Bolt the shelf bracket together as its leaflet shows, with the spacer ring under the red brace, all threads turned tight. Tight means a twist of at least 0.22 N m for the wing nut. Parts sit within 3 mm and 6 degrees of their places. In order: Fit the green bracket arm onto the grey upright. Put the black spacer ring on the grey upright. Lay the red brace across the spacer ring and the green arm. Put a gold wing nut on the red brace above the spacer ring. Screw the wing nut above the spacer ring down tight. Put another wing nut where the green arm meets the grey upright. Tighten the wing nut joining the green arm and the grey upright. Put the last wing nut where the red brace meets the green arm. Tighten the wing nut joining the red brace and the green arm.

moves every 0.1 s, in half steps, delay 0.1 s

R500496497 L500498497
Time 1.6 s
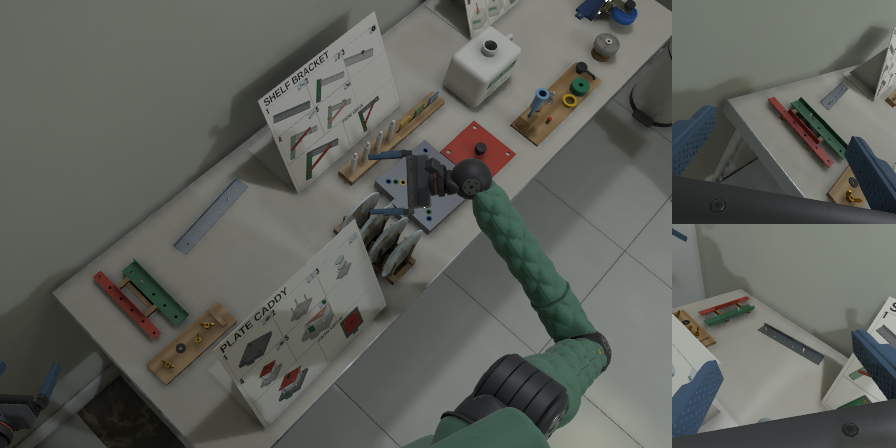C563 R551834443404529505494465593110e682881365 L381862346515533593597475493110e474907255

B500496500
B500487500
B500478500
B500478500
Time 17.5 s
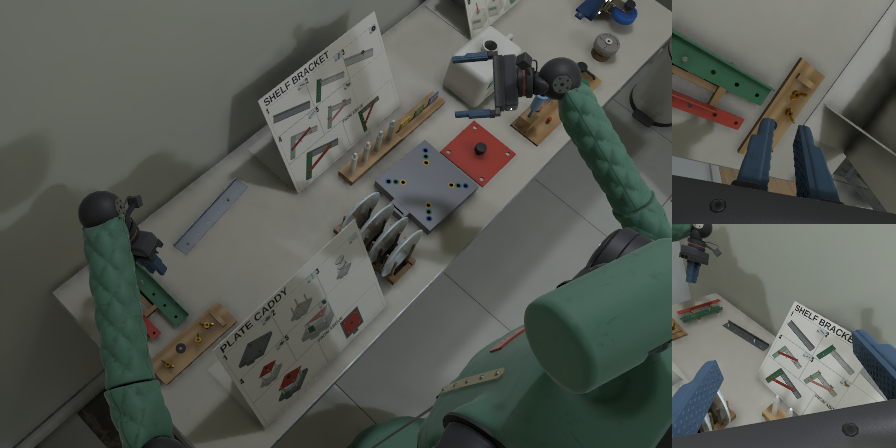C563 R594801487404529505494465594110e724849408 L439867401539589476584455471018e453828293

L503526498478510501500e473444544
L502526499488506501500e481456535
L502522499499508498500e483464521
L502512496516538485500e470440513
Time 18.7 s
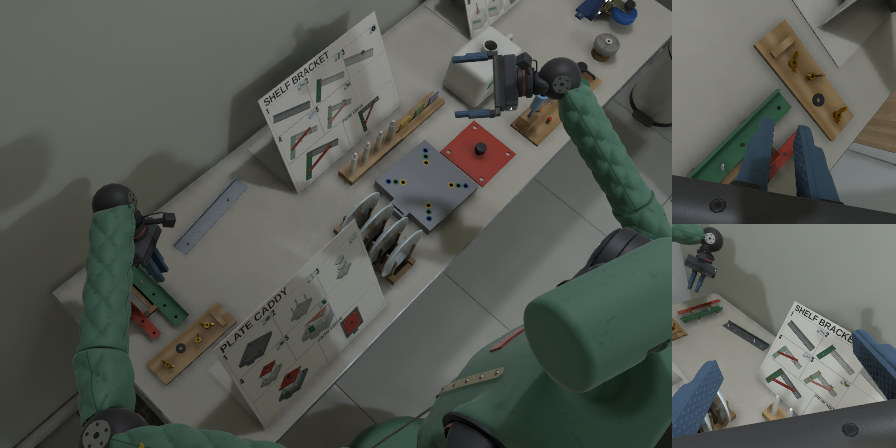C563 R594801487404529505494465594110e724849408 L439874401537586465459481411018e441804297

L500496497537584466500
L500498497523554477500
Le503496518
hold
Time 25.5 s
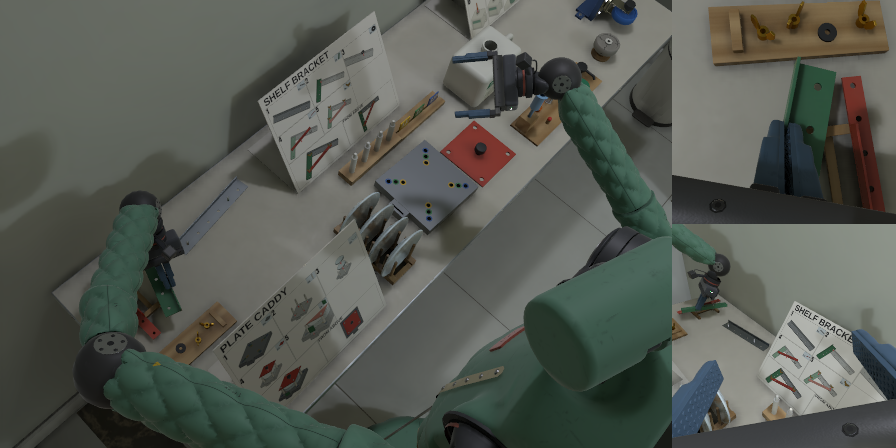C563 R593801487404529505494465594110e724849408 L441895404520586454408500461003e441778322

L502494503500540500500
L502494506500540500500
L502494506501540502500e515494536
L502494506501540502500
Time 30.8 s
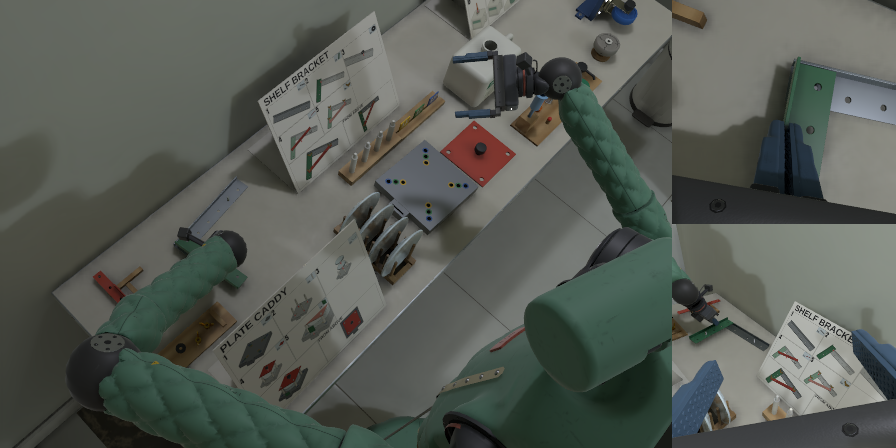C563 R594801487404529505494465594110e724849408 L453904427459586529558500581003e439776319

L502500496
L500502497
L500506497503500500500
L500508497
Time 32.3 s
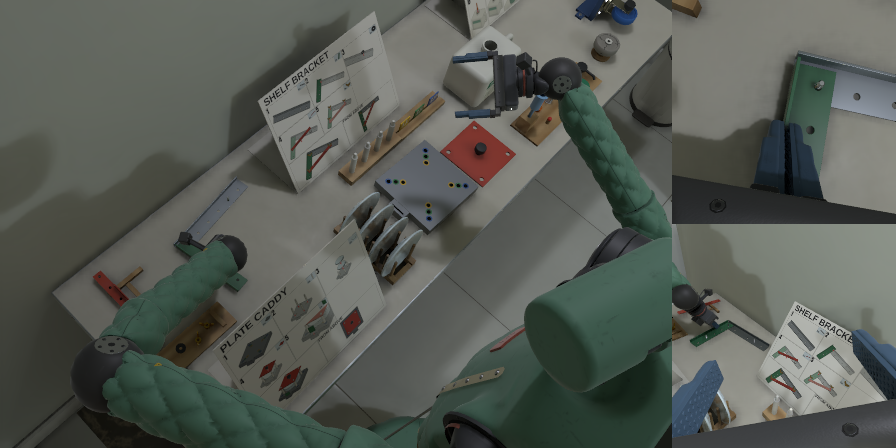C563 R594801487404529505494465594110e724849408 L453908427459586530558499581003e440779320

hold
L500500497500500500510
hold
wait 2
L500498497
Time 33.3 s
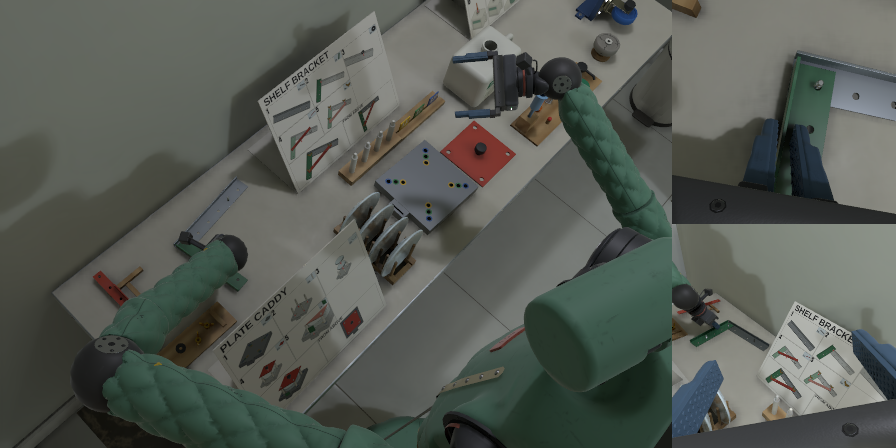C563 R594801487404529505494465594110e724849408 L453905426459586530558499582013e439778319

L497440470493492498500
L493448445485486497500
L490472415478478494500e485500461
L492490398472474494500e486518453
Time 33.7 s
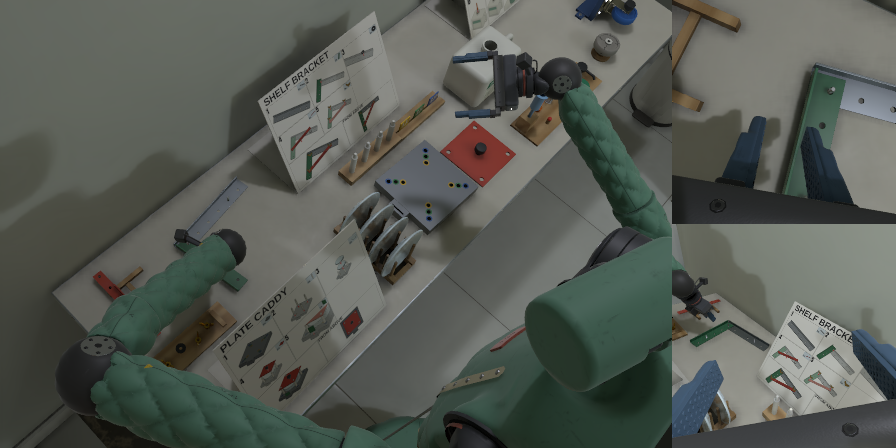C563 R594801487404529505494465594110e724849408 L452897416459589517549506587032e436770313

L490496392472472494500e489510463
L491492396472472494500e492494476
L493494392471470495500
L493494392470470493500
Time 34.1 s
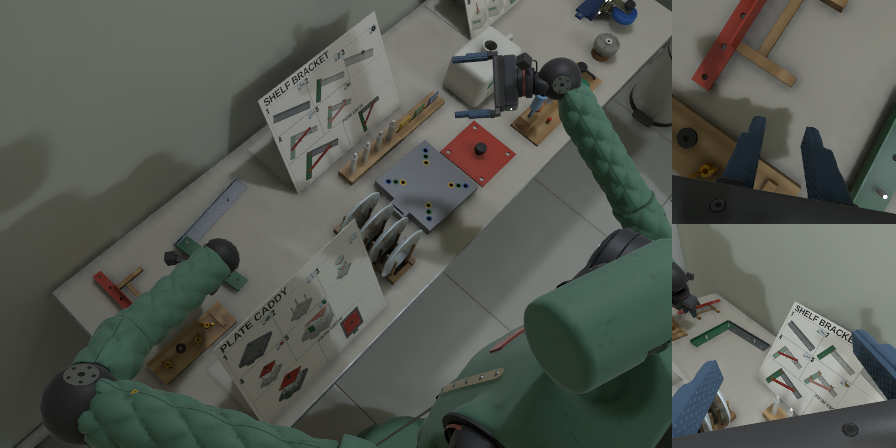C563 R594801487404529505494465594110e724849408 L449896391462592488529524592032e433770304

L493494392471470492500
L492494398472472494500
L495496408474476495500e497502482
L497506431481482495500e500506493
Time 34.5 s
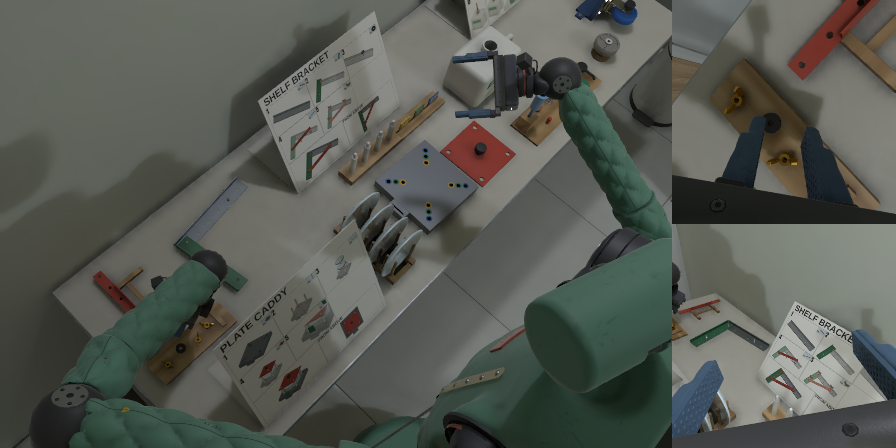C563 R594801487404529505494465594110e724849408 L448895372471589465514540590032e431769297

L499518463490490497500
L499522486503476508500
L499510496517444525500
L499500496525420536500e504526495
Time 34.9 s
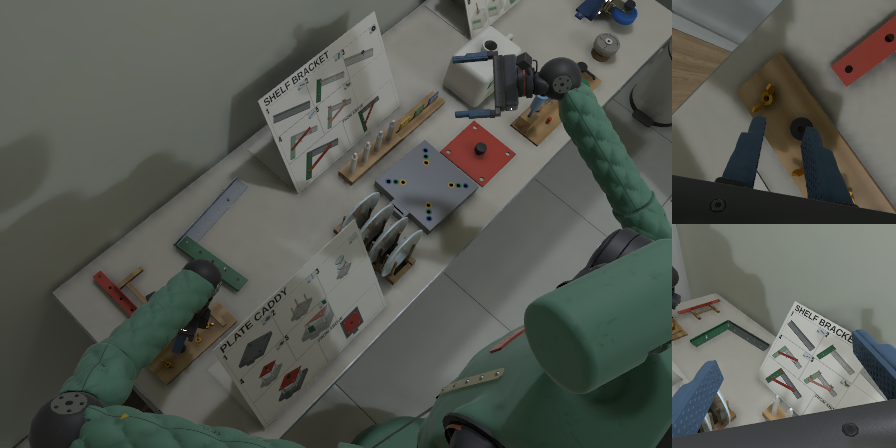C563 R594801487404529505494465594110e724849408 L448899369472588462483535592032e431773295

L500498497528410539500
L500498497528410539500
L499500496529408541500e504532489
L500498497523428533500
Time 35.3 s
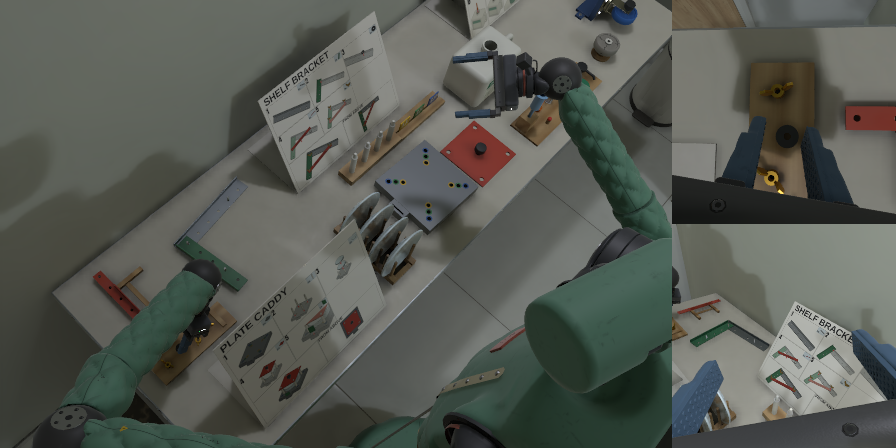C563 R594801487404529505494465594110e724849408 L448899369472588462429508569032e431778291

L500496500509464515500
hold
L500498497
hold
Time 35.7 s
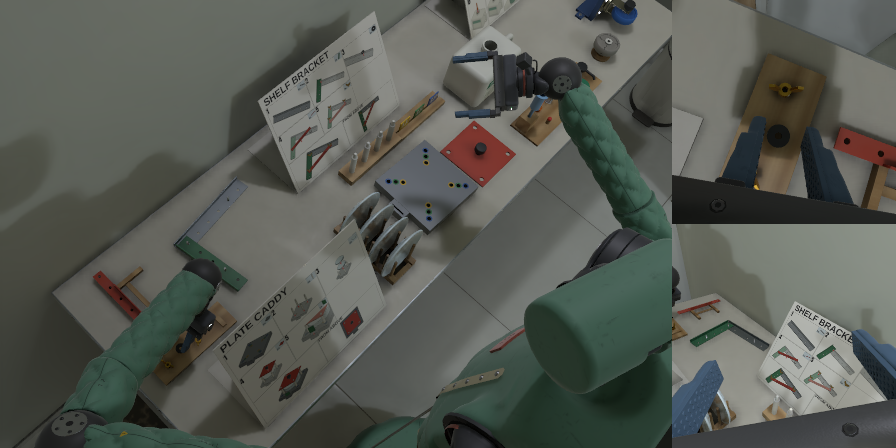C563 R594801487404529505494465594110e724849408 L448899369473588461418500557032e432779290

hold
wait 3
L500516497
L500534497503500500500
L502542496
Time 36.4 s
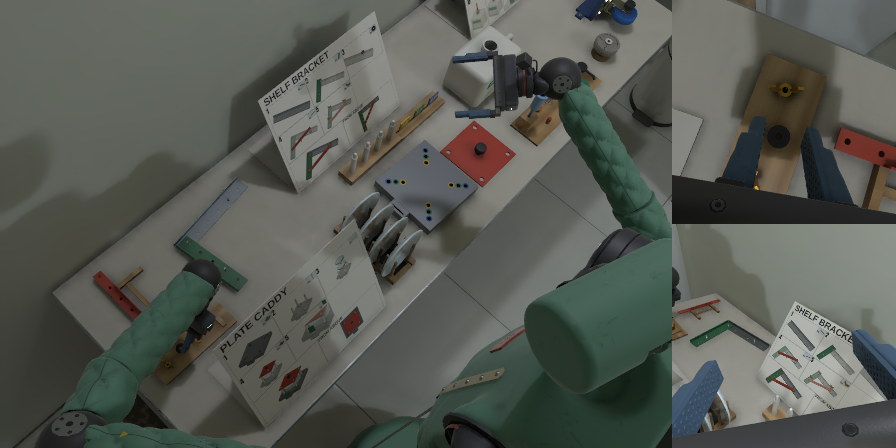C563 R594801487404529505494465594110e724849408 L448901369473588461418500557032e432782291

L500532497
L500524497
L500514497
hold
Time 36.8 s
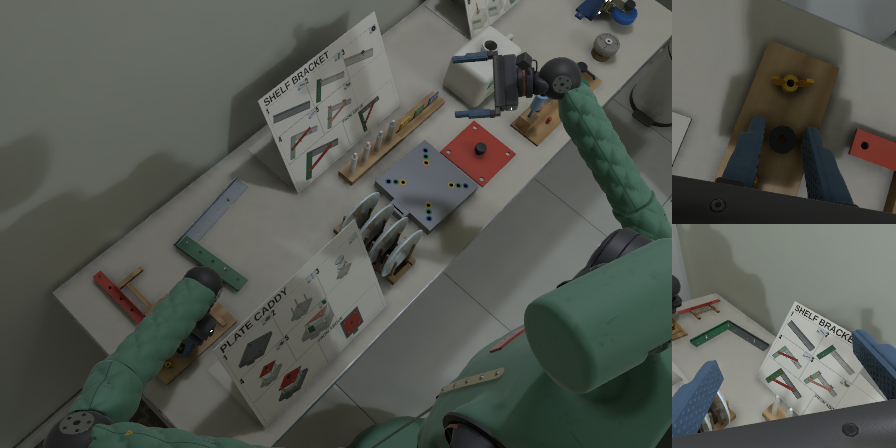C563 R594801487404529505494465594110e724849408 L448908369473588462418500557032e433785292

L500500497
L500500497500502500469
hold
L500500497500500500500
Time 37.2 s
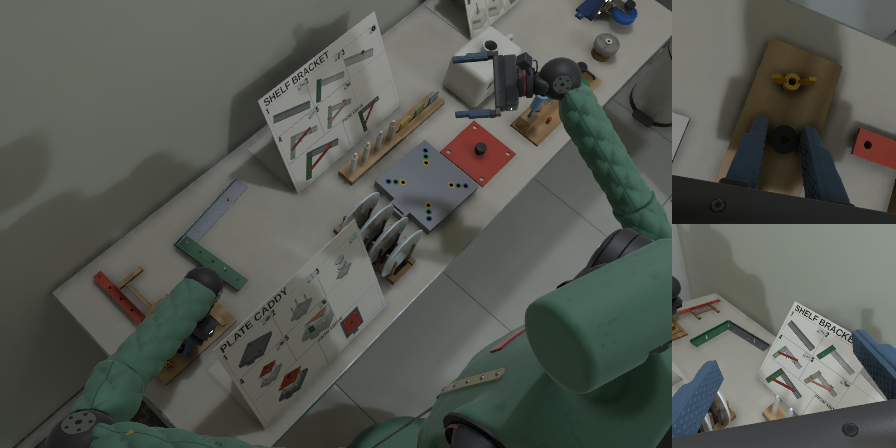C563 R594801487404529505494465594110e724849408 L448908369472588462419500558022e433785292

hold
hold
hold
L499482498e499490508
L500464500e495478504
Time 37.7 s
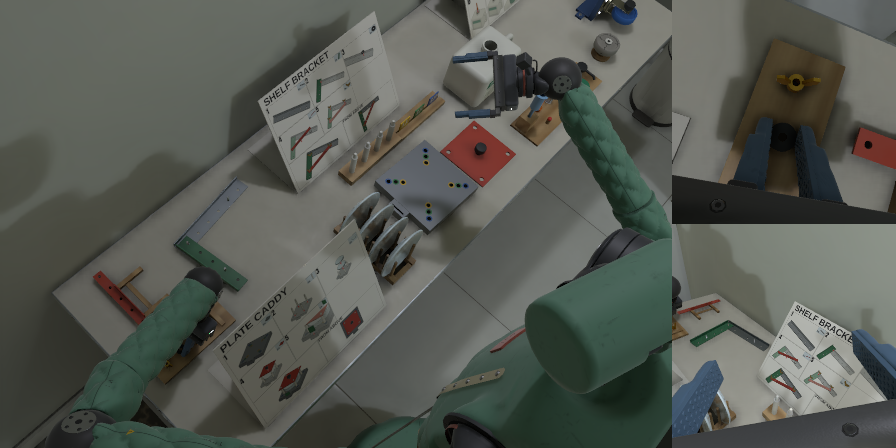C563 R594801487404529505494465594110e724849408 L448906369472588462419500558021e433784292

L503444513500504500500
L506442528500512500500
L509458551500524500500
L513482566500532500500
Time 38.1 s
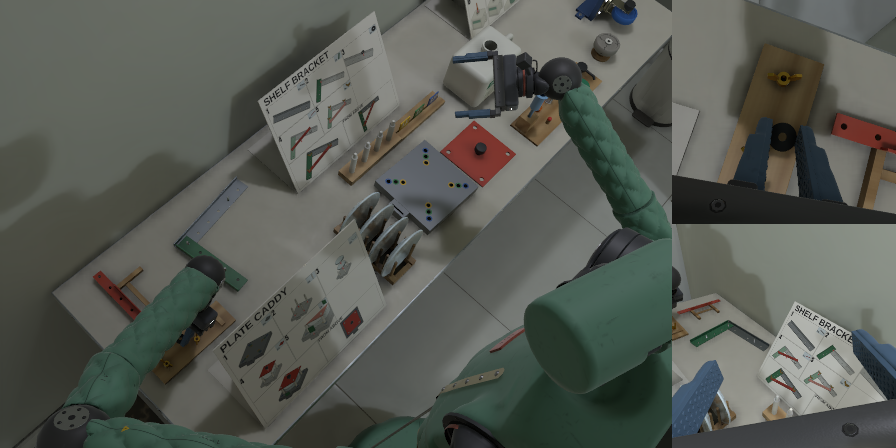C563 R594801487404529505494465594110e724849408 L449897375469588464424500565021e432779295

L514494577500536500500e516498573
L512496581500538500500e519494577
L515496585500538500500
L515496582502538499500
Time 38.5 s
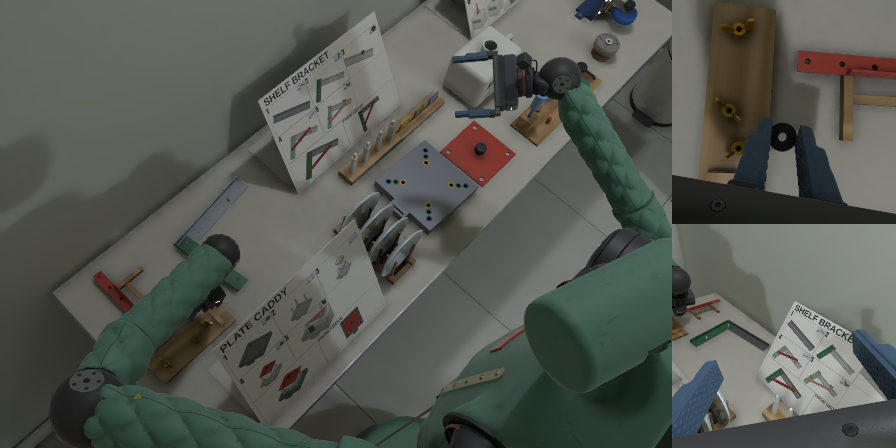C563 R594801488404529505494465594110e724849408 L452897392461588473444501583021e436777309

L516496583503540500500
L514494580503538500500
L518496585501538502500e528498569
L516496583500536500500e530496568
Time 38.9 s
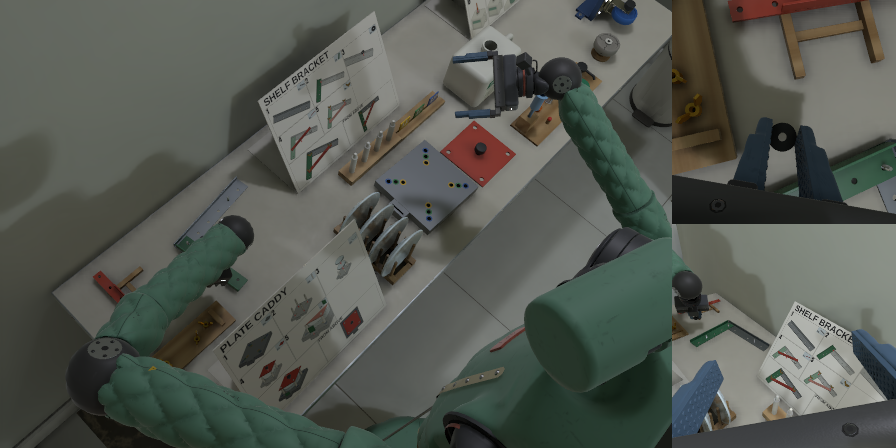C563 R594801487404529505494465594110e724849408 L455896410455588486469500595021e440777321

L518494585500538500500e530498565
L516496583502538499500e528502556
L518496582503538500500e530504555
L519494584503538500500e532506554
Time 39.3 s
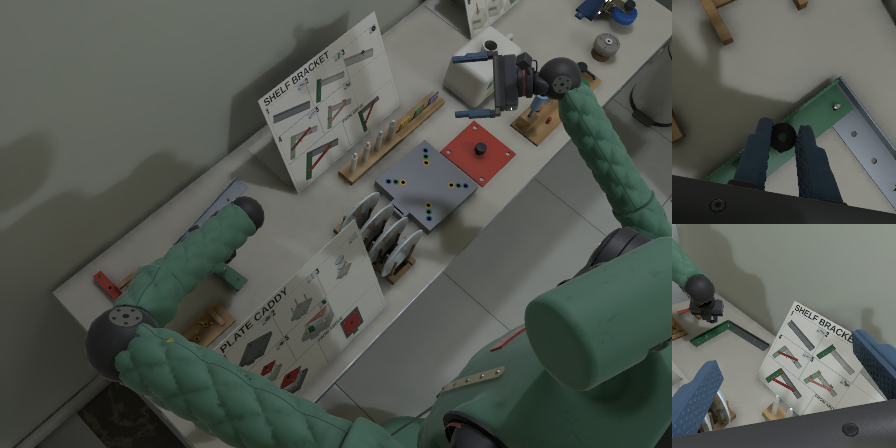C563 R594801487404529505494465594110e724849408 L459896429453588498497500600021e446775333

L518494582500538500500e533506553
L518496582500538500500e533506550
L519494584503538500500e535508552
L519496584503538500500e535508549
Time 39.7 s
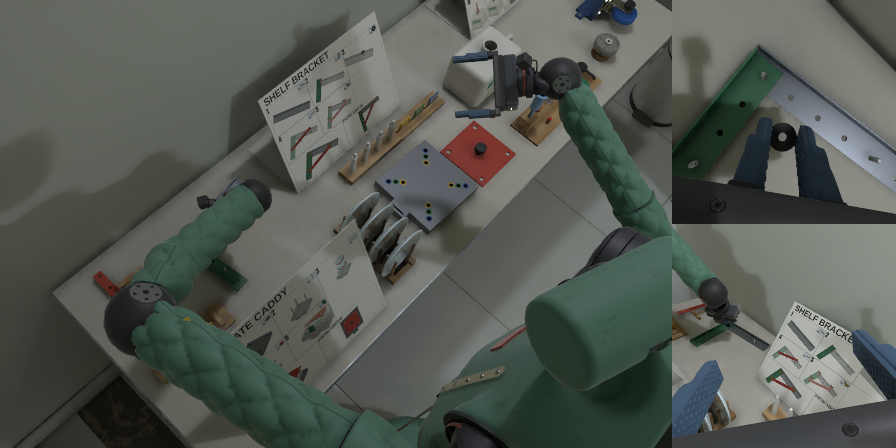C563 R594801487404529505494465594110e724849408 L463896448454588511524500597021e452775343

L519494584500538500500e538508549
L519494584500538500500e539510548
L519496577502538499500e537514545
L516504563502534499500e535518539
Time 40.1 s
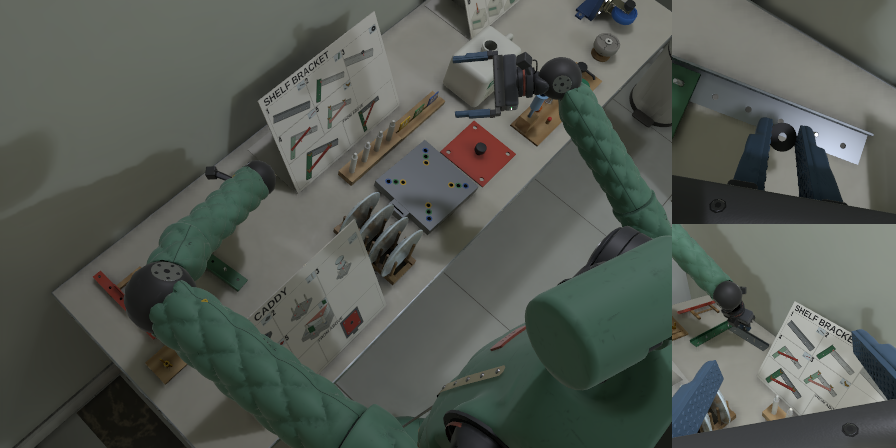C563 R594801487404529505494465594110e724849408 L467896467460588524553500585021e458775352

L511522540503520500500
L506540518
L504540502
L499524498500500500500
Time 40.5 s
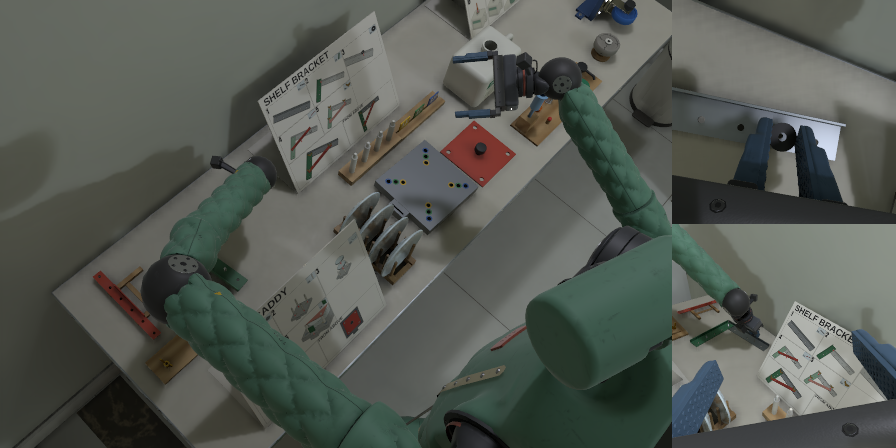C563 R594801487404529505494465594110e724849408 L468903472462588527558500582021e463781355

L499510496
hold
hold
hold
L502498499
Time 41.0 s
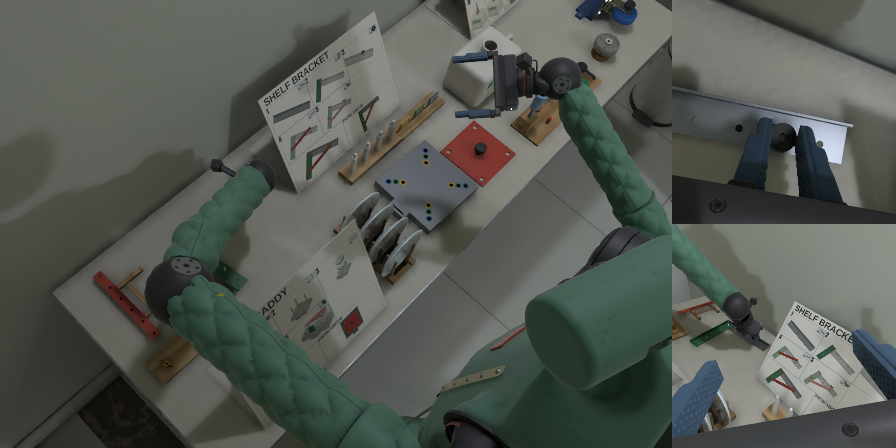C563 R594801487404529505494465594110e724849408 L468904471462588527558500582021e463782355

L503500498
L503500498
hold
L500498497
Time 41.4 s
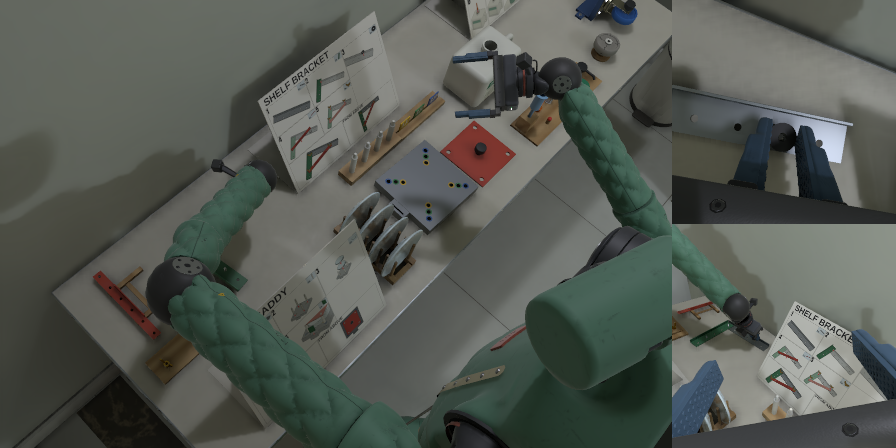C563 R594801487404529505494465594110e724849408 L469905472462588527558500582021e463783356

hold
L500502497
L500506497
L502508496
L502510496
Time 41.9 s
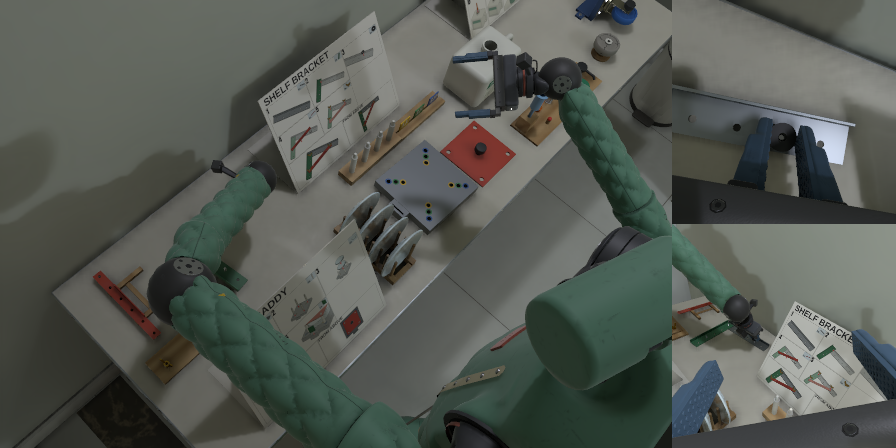C563 R594801487404529505494465594110e724849408 L469906472462588527558500582021e464784356

L500512497
L500512497
L500508497
L499504496
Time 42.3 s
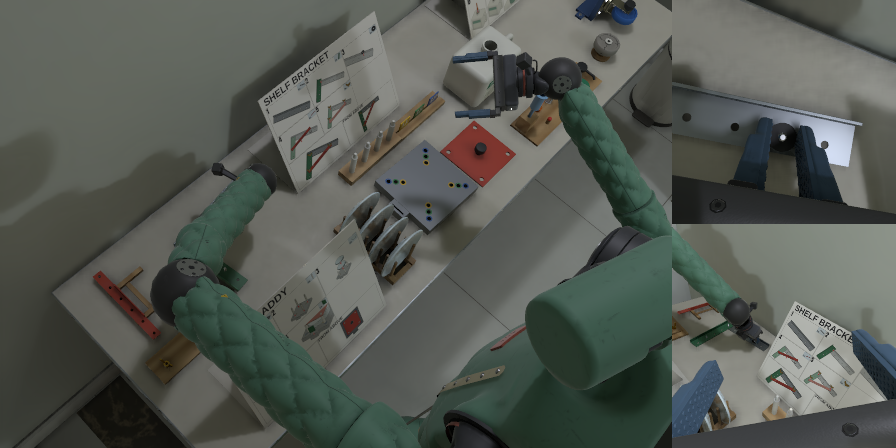C563 R594801487404529505494465594110e724849408 L469909472462588527558500582021e465786356

L499502496
hold
hold
L500498497500500500510
L500498497500500500508
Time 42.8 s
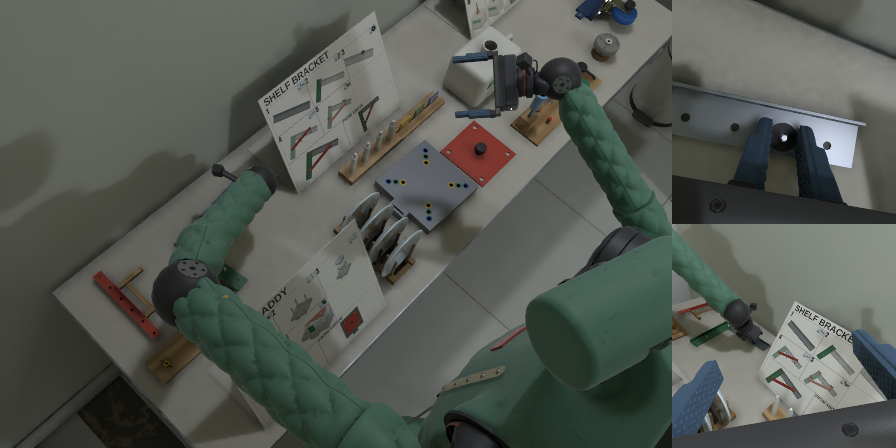C563 R594801487404529505494465594110e724849408 L469910471462588527558500582027e465787356

hold
hold
L500486497
L500468497
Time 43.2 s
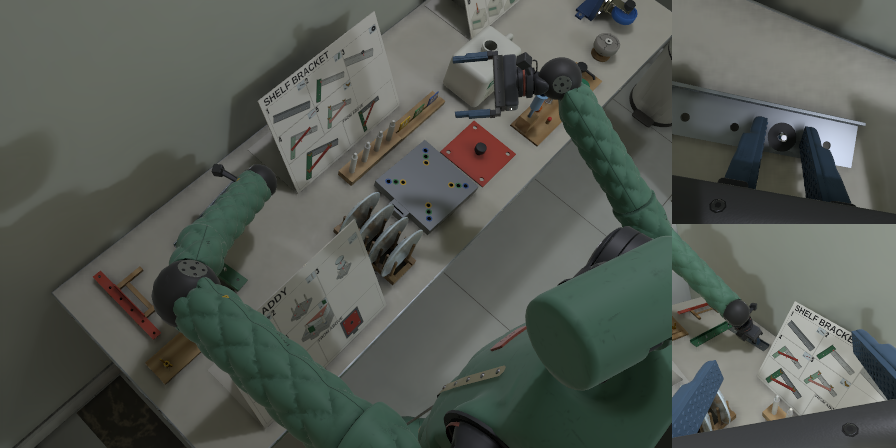C563 R594801487404529505494465594110e724849408 L469909471462588527558500582029e465786356

L492446486501500502489e485466494
L477430467e466450476
L459436441500502500500e451452457
L442462418500504500500e446466440
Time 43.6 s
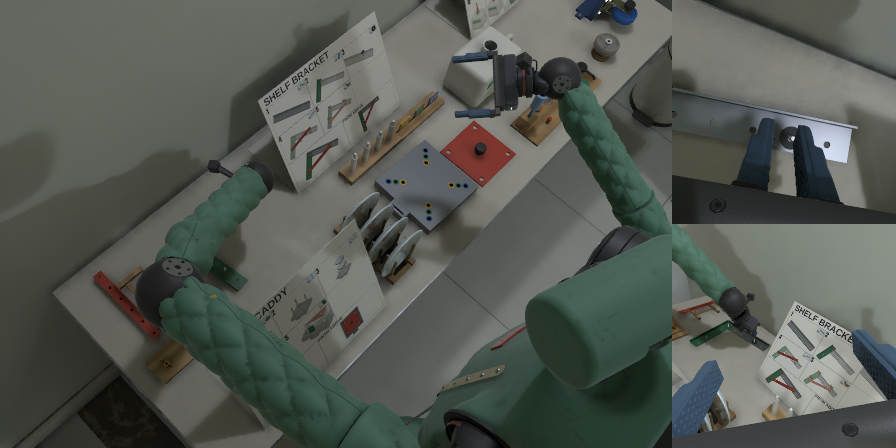C563 R594801487404529505494465594110e724849408 L464897465461588528558500581018e456776349

L434488407501504502500e448482429
L431494404501504502500e451486427
L430494403500506500500e452484421
L434492405500506500500e456490420
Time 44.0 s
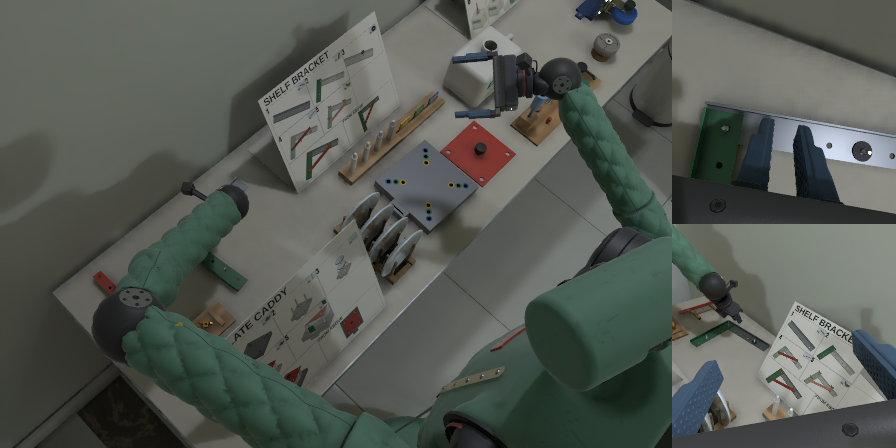C563 R594801487404529505494465593110e724849408 L450896446462587530561500579018e444770332

L433492403501504502500e455514399
L434490405501504502500e460518399
L431492401501504502500e466502407
L430492403501504502500e471488414
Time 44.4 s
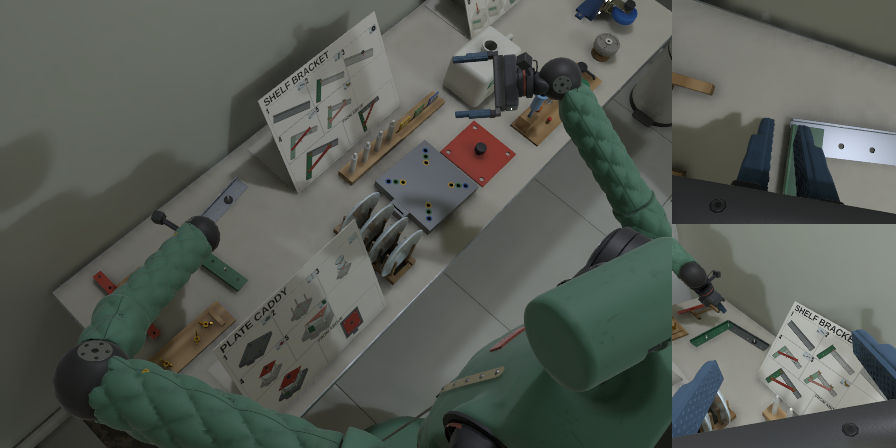C563 R594801487404529505494465594110e724849408 L434894423461586532564500577018e435770310

L431494404501504502500e475486416
L434494405500504500500e479490417
L435494409500506500500e484512404
L437496412e488516403
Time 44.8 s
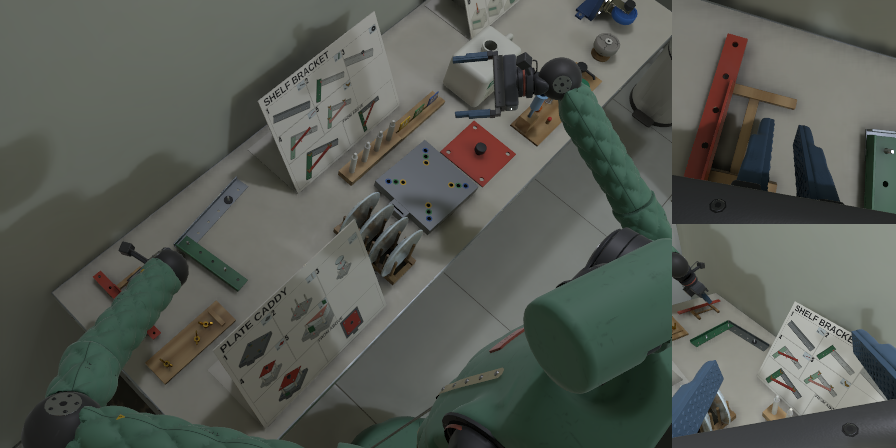C563 R594801487404529505494465594110e724849408 L421893407462586534567500575018e429768288

L454504434501502502500e495510441
L479518466e501514484
L498522494e504516515
L500510500500500500500
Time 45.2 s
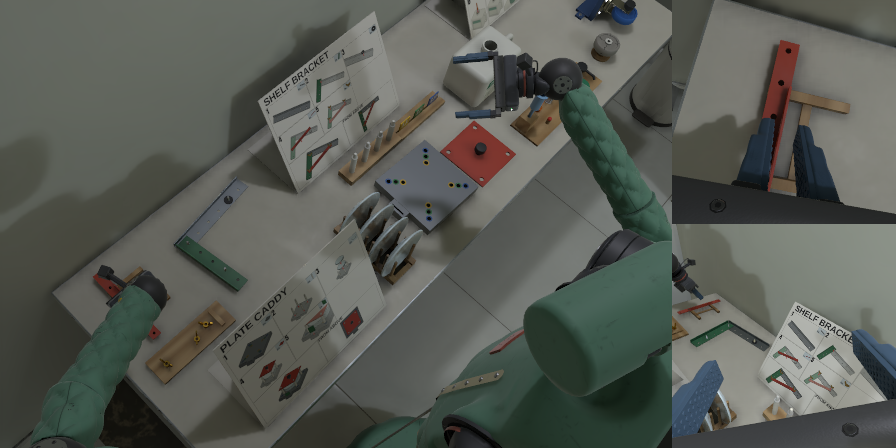C563 R594801487404529505494465594110e724849408 L415897398462586534567500574018e429770280

hold
hold
L502496496
hold
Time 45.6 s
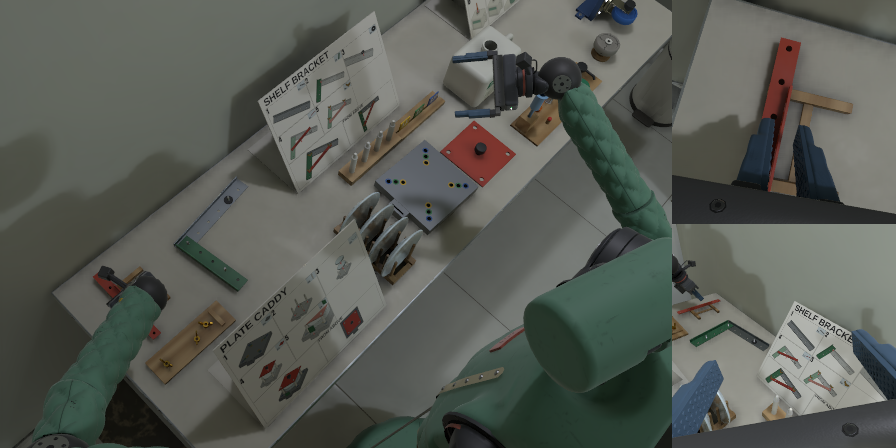C563 R594801487404529505494465594110e724849408 L415897398462586534567500574018e429770280

L500500497
L502512499
L502524499500502500500
L502532499
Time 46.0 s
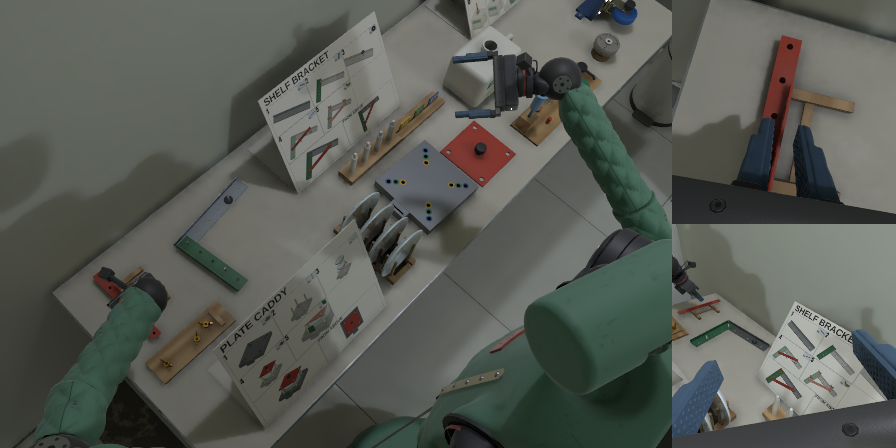C563 R594801487404529505494465594110e724849408 L415899398462586535568500574018e429772281

L502536496
L500528497
L500518497
L500508497
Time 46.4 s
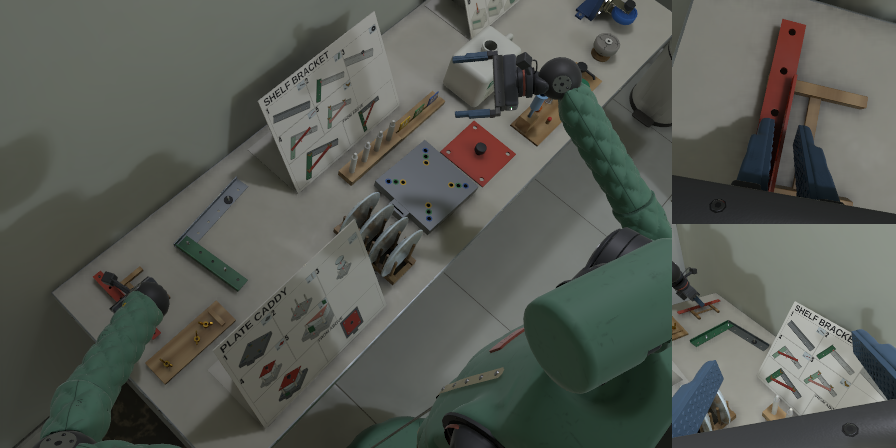C563 R594801487404529505494465594110e724849408 L415906398463586535568500573018e430776283

hold
hold
L500498497500502500482
hold
hold
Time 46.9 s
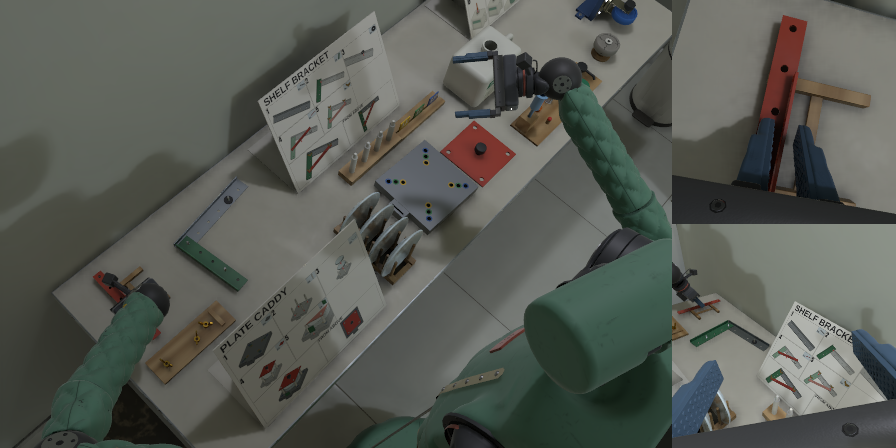C563 R594801487404529505494465594110e724849408 L415906398463586535569500573003e430777283

hold
hold
hold
L500480497
L503462500
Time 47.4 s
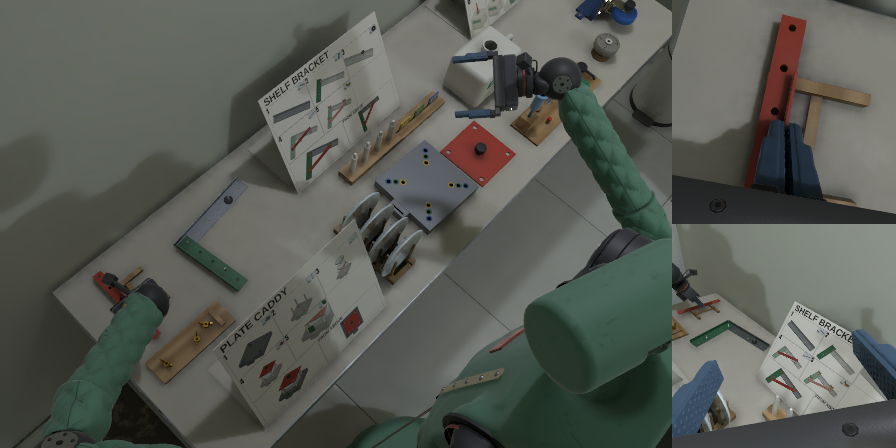C563 R594801487404529505494465594110e724849408 L415904398463586535569500573003e430776282

L516446511503506500500
L534446524500512500500
L555460546500522500500
L576484563500530500500
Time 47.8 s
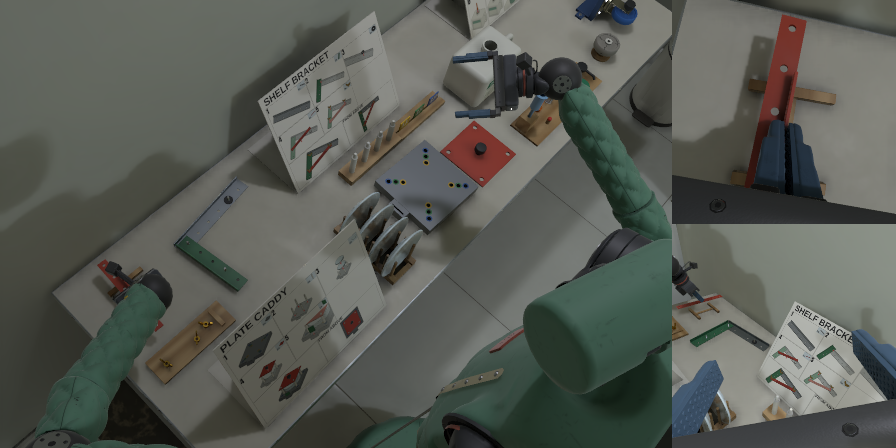C563 R594801487404529505494465594110e724849408 L422896404466586538575500566003e429770284

L585494571500534500500
L587494574500534500500e512490581
L589494573500534500500
L588494568500534500500
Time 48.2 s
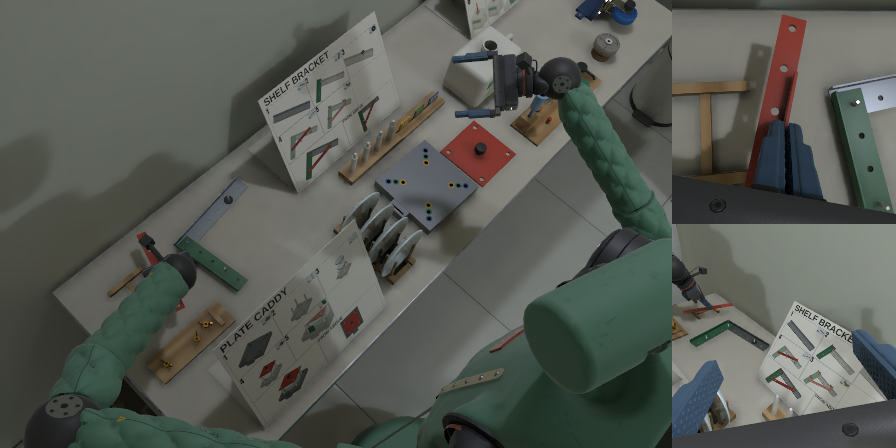C563 R594801487404529505494465594110e724849408 L440895420476586545589500546003e431768298

L587490570502534499500
L585492568502534499500e523504576
L585494568500534500500e526518573
L585496568500534500500
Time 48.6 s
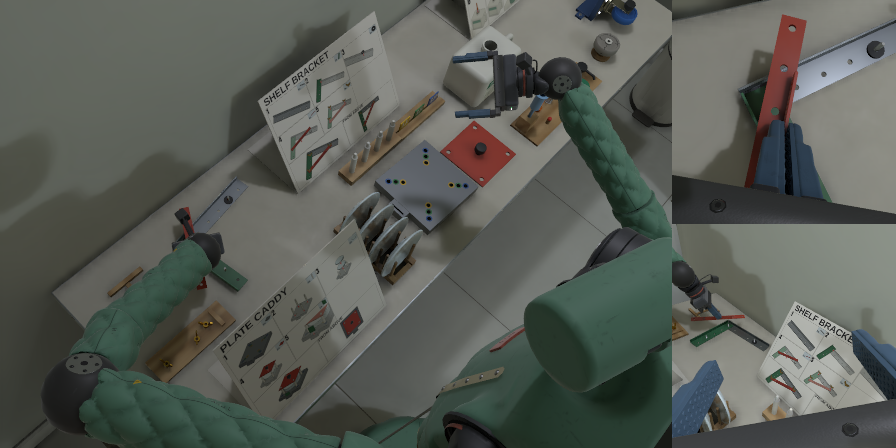C563 R594801487404529505494465594110e724849408 L458894435489586550597500522003e435768312

L579498563500532500500
L567502554502528499500e531504572
L546522533502518499500e523540540
L519542508e517554519
